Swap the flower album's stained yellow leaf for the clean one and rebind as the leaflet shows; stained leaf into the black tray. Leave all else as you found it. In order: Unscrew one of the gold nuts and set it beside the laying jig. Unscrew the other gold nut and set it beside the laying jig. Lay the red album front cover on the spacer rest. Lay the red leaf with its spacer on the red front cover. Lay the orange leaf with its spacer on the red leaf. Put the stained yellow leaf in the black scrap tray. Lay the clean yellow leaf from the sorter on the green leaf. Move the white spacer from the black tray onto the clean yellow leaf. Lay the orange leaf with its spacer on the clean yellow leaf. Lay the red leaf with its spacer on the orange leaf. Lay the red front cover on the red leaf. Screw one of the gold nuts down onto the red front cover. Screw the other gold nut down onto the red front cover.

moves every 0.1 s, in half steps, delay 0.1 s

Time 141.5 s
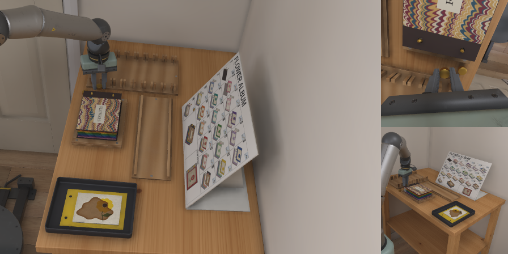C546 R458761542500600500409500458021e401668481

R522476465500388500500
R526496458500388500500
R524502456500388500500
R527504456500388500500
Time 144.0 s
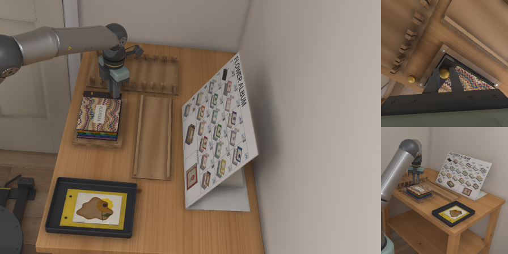C546 R472757529500600500555500417021e413674465

R500500500500614500500
R500500500500614500500
R500500500500614500500
R500500500500616500500
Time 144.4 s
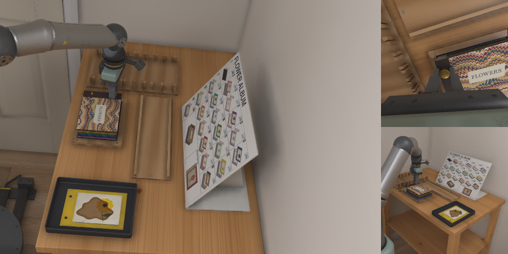C546 R472757528500600500462500408021e408670471

R500500500500616500500
R500500500500614500500
R500500500500614500500
R500500500500614500500
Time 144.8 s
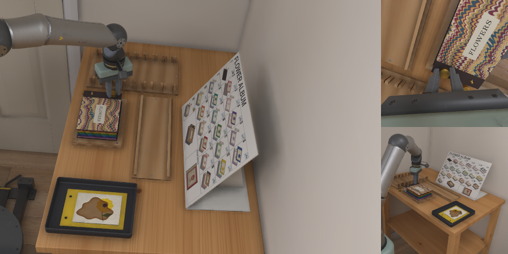C546 R472757528500600500408500460021e405669475

R499502501500614500500
R499500501500614500500
R499500501500614500500
R500500500500614500500
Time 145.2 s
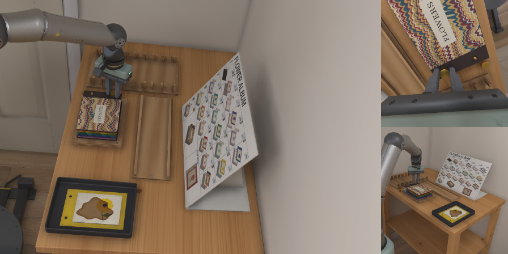C546 R472757528500600500416500554021e401668481

R500502500500614500500
R500502500500616500500
R500500500500614500500
R500502500500614500500
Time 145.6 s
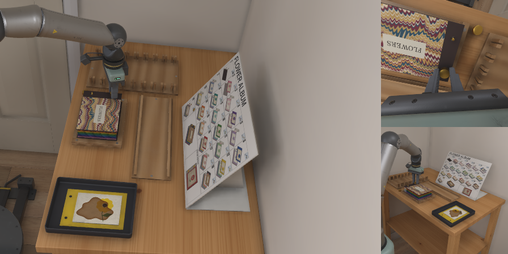C546 R472757528500600500487500599021e399668485

R500502500500614500500
R500502500500614500500
R500502500500614500500
R500502500500616500500
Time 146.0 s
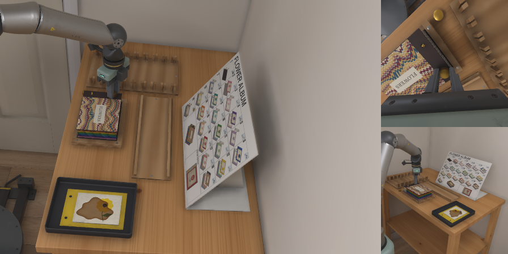C546 R472757528500600500559500581021e397668488

R500502500500616500500
R500502500500614500500
R500502500500614500500
R500502500500614500500
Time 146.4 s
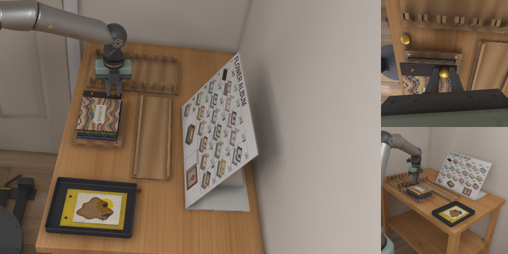C546 R472757529500600500600500495021e394668494

R500502500500614500500
R500502500500614500500
R500502500500606500500
R500502500500566500500
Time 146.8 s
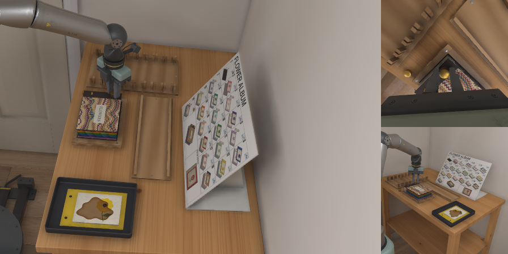C546 R472757528500600500569500428021e392669498

R500502500500524500500
hold
hold
R500502500500500500510
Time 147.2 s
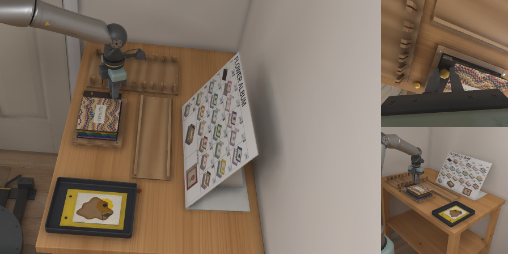C546 R472757528500600500544500410021e391670500

hold
R500500500
R500498500500498500500
R500500500500490500500
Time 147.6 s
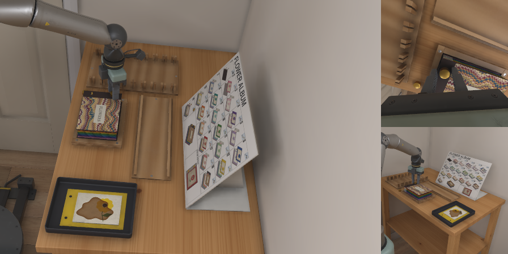C546 R472757529500600500544500410031e391670500

R500500500500452500500
R500500500500408500500
R500498500500388500500
R500500500500386500500
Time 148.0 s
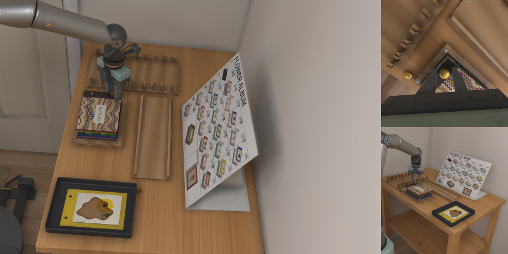C546 R472757529500600500580500440031e392669498

R500500500500386500500
R500500500500386500500
R500500500500386500500
R500500500500386500500
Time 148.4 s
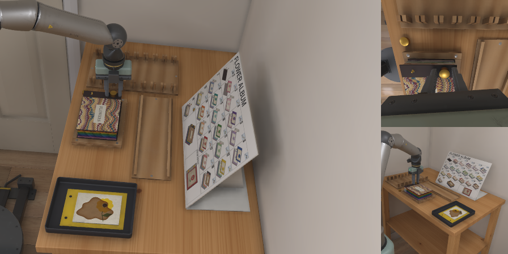C546 R472757529500600500594500533031e395668491

R500500500500384500500
R499500499500384500500
R499500499500386500500
R500500500500386500500
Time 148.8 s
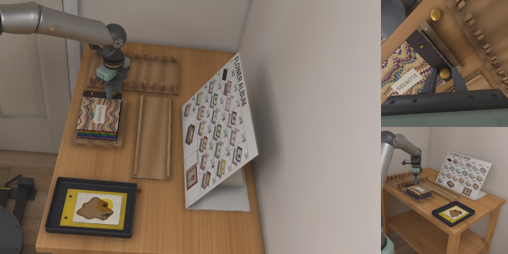C546 R472757528501600500545500589031e397668488

R500500500499386501500
R500500500499386501500
R500500500500386500500
R500500500500386500500
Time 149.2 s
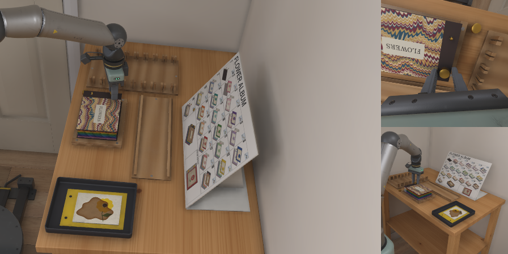C546 R472757528500600500460500592031e400668484

R500500500500386500500
R500502500500386500500
R500500500500386500500
R500500500500384500500
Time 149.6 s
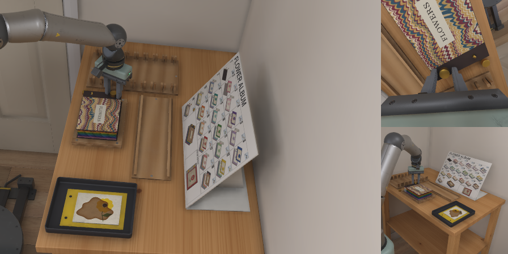C546 R472757528500600500404500529031e402668479

R500500500500384500500
R500500500500386500500
R501500501500386500500
R500500500500386500500
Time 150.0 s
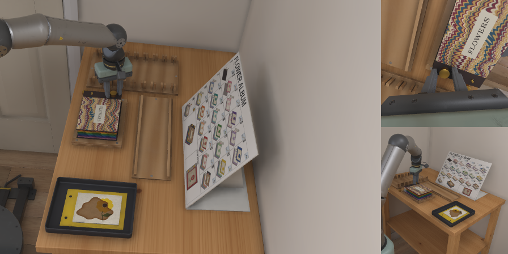C546 R472757528500600500417500445031e405669474

R500500500500386500500
R500500500500386500500
R500500500500386500500
R500500500500384500500
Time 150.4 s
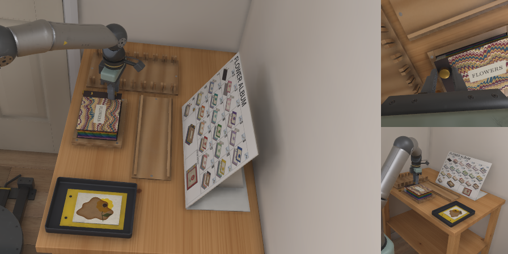C546 R472757528500600500488500401031e409671469

R500502500500384500500
R500500500500394500500
R500500500500434500500
hold
